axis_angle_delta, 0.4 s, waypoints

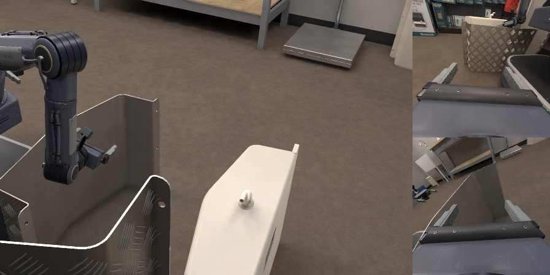R 194 -447 414, 94 25 -24, 17 -93 -31, 110. L 470 71 379, -22 -96 -18, -98 22 0, 110. Camera -693 -1199 1198, 76 33 -56, 43 -90 5

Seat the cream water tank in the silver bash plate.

right position: 0.1 0.0 0.9
left position: 0.0 0.0 0.9
